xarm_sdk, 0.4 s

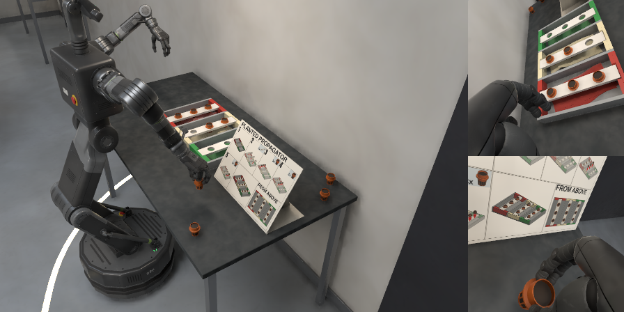R 168 -530 125, 0 0 -100, 53 -85 0, 29, tips 15 24 125, 24 67 126, 6 70 126, -10 42 56, -22 41 51. L 522 295 333, -1 0 -100, -20 98 0, 72, tips 15 -3 124, 24 -90 126, 6 -90 125, -10 -40 66, -21 -39 60. Base. Camera -545 -1579 1157, 53 61 -59, 76 -65 1
right.set_servo_cartesian([168.3, -530.1, 124.5, 179.8, -0.1, 32.2])
right.set_gripper_position(256)
right.move_thumb(14.5, 24.4, 125.0)
right.move_index(23.8, 66.6, 125.7)
right.move_middle(6.4, 70.1, 125.8)
right.move_ring(-9.7, 42.2, 56.0)
right.move_little(-21.9, 41.4, 51.0)
left.set_servo_cartesian([521.8, 295.3, 333.5, 179.9, -0.3, -168.3])
left.set_gripper_position(635)
left.move_thumb(15.1, -3.2, 124.1)
left.move_index(24.0, -90.2, 125.7)
left.move_middle(6.1, -89.8, 124.9)
left.move_ring(-9.8, -39.9, 65.9)
left.move_little(-21.1, -39.4, 59.9)
base.move(0.0, 0.0, 0.0)

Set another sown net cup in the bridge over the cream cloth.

right.set_servo_cartesian([212.3, -466.9, 125.8, 179.8, -0.2, 36.6])
right.set_gripper_position(125)
right.move_thumb(15.5, 35.6, 122.9)
right.move_index(22.9, 61.6, 124.5)
right.move_middle(6.3, 63.7, 123.6)
right.move_ring(-9.8, 41.9, 56.4)
right.move_little(-21.5, 41.4, 50.9)
left.set_servo_cartesian([521.8, 295.3, 333.4, 179.9, -0.3, -168.3])
left.move_thumb(15.1, -2.9, 124.1)
left.move_index(23.9, -90.8, 125.6)
left.move_middle(6.1, -90.4, 124.9)
left.move_ring(-9.8, -39.9, 65.8)
left.move_little(-20.8, -39.5, 60.0)
base.move(-0.1, 0.0, 0.0)
